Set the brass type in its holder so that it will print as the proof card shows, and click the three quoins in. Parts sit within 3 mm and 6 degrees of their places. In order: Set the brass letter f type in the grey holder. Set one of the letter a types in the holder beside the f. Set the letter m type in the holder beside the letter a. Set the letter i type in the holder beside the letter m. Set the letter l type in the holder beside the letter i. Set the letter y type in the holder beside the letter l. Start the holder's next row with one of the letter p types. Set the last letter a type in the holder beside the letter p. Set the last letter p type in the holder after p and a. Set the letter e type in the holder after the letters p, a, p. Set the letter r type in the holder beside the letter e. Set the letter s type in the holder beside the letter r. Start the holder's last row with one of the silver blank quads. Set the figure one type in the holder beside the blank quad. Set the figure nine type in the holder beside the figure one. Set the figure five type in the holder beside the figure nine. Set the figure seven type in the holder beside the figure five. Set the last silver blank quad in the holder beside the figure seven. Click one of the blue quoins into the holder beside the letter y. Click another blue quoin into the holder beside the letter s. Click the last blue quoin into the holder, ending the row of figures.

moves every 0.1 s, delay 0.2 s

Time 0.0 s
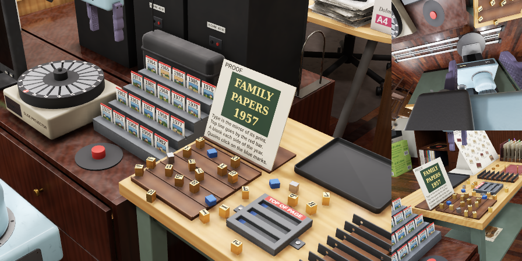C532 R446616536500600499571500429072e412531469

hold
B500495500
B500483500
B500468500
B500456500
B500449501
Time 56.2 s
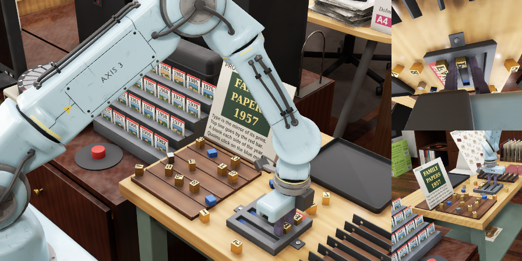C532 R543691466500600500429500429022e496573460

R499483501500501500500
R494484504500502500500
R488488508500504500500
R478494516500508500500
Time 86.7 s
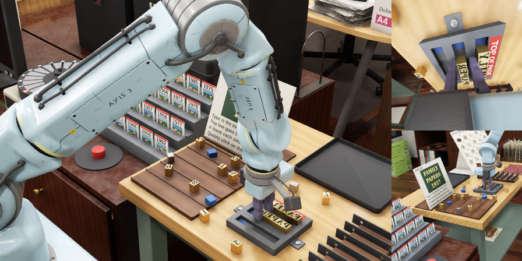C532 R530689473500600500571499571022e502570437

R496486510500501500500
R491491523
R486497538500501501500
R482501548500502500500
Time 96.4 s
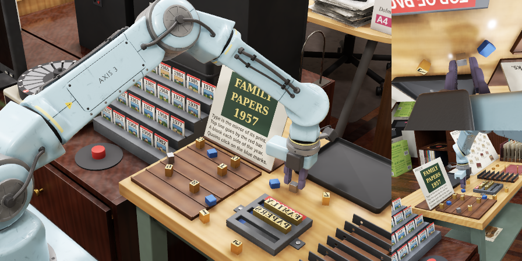C532 R554693501500600500419500559017e486597491

R500500500
R500497500500500500494
R500493500
R499484499500499500500
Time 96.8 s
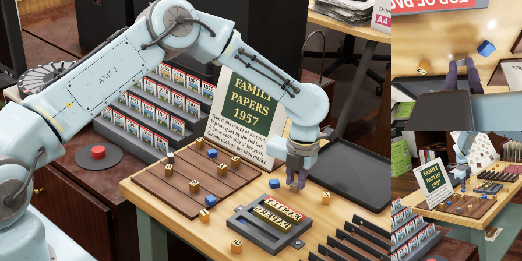C532 R554693501500600500419500559016e486596491

R498477496500496500500
R495475487500487500500
R490480477500477500500
R486488465500466500500
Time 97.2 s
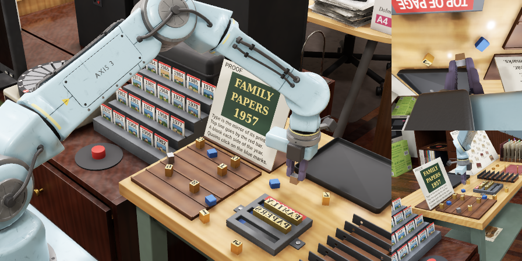C532 R553684498500600500414500551016e484589489

R482496458499458500500
R480501455499455500500
R478502455499454500500
R478504456499455500500e510474457
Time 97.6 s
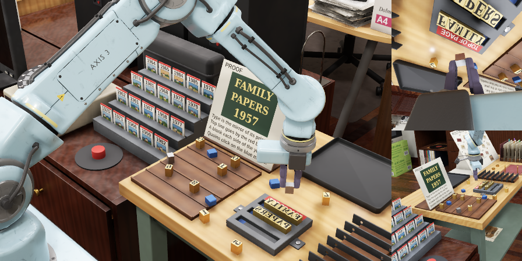C532 R546682481500600500400500495016e486574476

R480505459499458500500e511480457
R485505468500467500500e508487467
R489504478500477501500
R493503488499488501500
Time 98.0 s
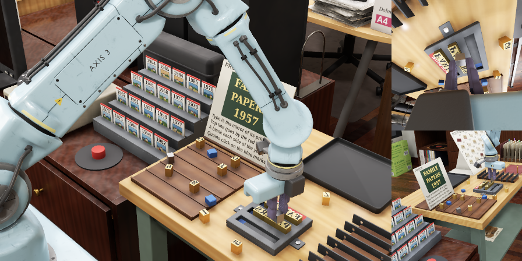C532 R538683464501600501421501438016e490565459

R498502495499496500500
R500501500500499500500
hold
R500500500
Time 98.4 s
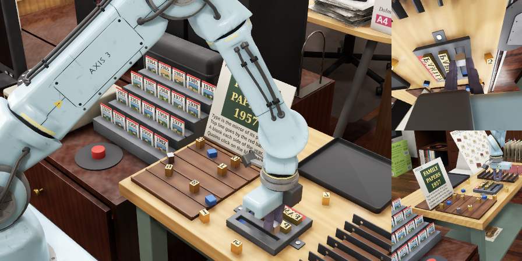C532 R536684460500600500429500429016e491565456

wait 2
R500501500
R500502500
R500504500
R500507499
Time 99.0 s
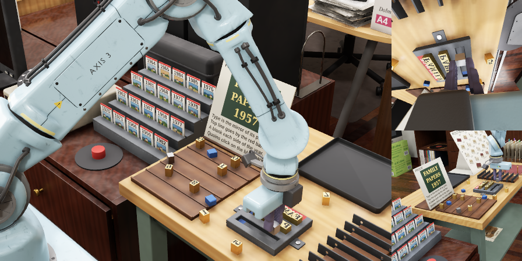C532 R536685460500600500429500430016e491565456

R500509499
R500510500
R501509500
R501509499
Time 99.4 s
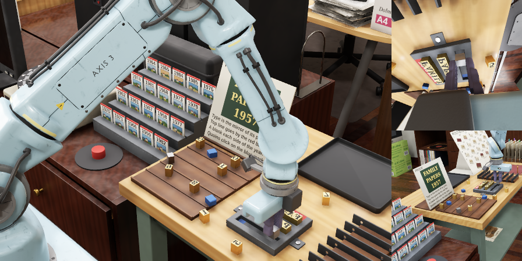C532 R536688460500600500429500430016e493567457

R501506499
R501503499
hold
hold
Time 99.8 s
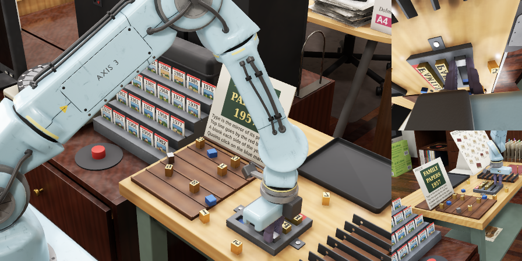C532 R537691460500600500429500430016e495569457

R500501500500500500510
R500501500500500500506
hold
hold
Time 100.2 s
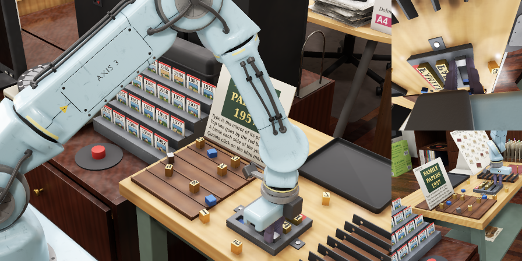C532 R537691460499600500429500430022e495569456

hold
R500498500
R501495501
R500489501500499500500
R497485502500496500500
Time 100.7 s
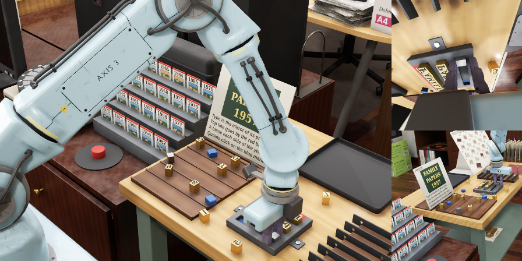C532 R537690460499600500429500430022e494569456

R488487506500487500500
R479491512500477500500
R469495518500467499500
R462498521499460499500
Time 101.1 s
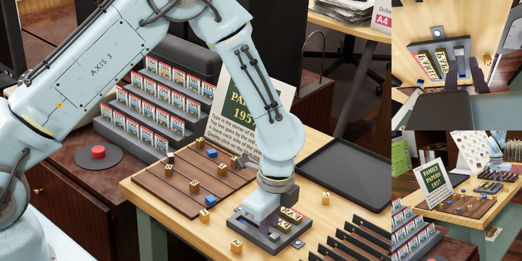C532 R532685463499600500443500418022e490563456

R459501522499457500500
R458502522500456500500
R460503520500458500500
R462504519500460500500
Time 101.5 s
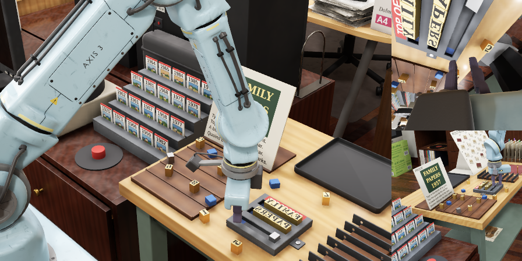C532 R515685472500600500503500400022e484558457

R470505515499468500500
R479504510500479500500
R489503505500489500500
R496501501500496500500
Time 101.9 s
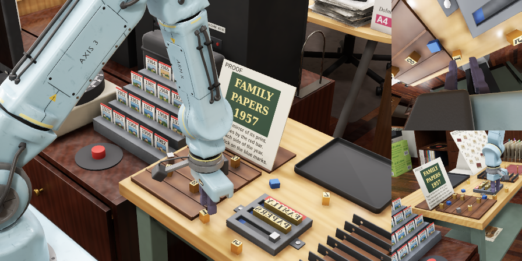C532 R501687478500600500550500413022e480557462

hold
R500500500
hold
hold
R501503500
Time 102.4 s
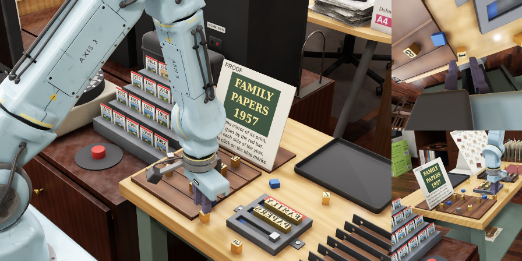C532 R500687478500600500553500415022e480557462

R501506500
R501510499
R501513499
R501512499
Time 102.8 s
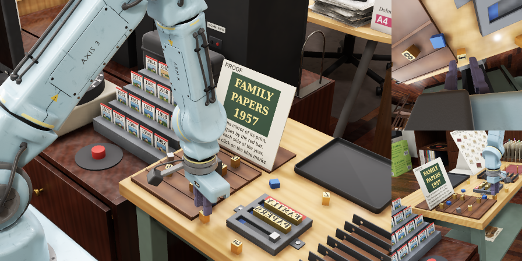C532 R500689478500600500553500415022e482559463

R501508499500500500490
hold
hold
hold
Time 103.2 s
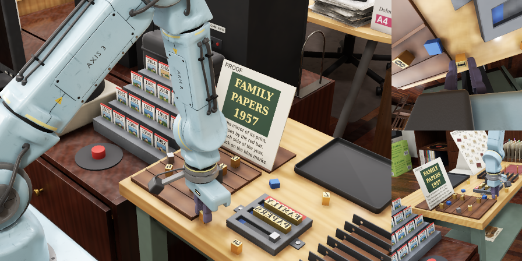C532 R501693478500600500553500415017e484562465

hold
R500497500500500500494
R500493500
R501485500500501500500
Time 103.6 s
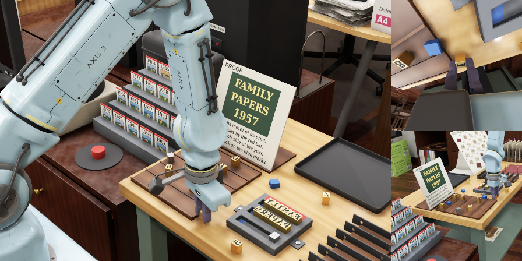C532 R501693478500600500553500415016e483562464

R503478499500504500500
R510477495500513500500
R519481491500522500500
R528489488500532501500
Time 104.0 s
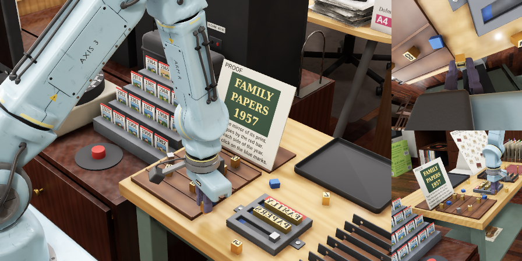C532 R503685477500600500545500411016e480556460

R534496485500540501500
R537501483500543500500
R537502482500543500500
R537503482501543500500
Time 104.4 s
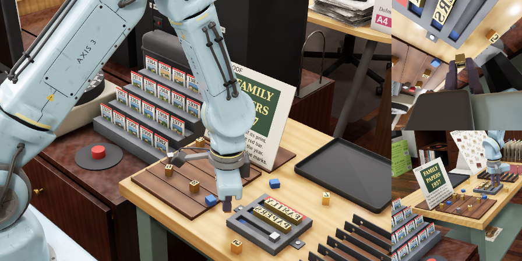C532 R517682471500600500490500401016e482557458

R534504483501540500500
R527504486500531500500
R518504490500521500500
R509503494500512499500
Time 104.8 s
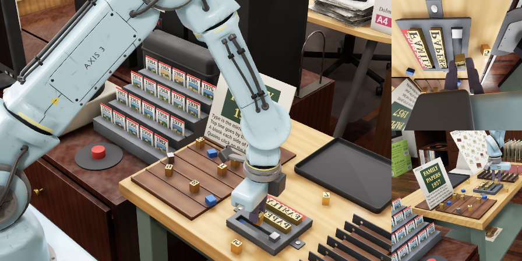C532 R531683464499600500437500422016e488563458

R503501498
hold
hold
R500500500
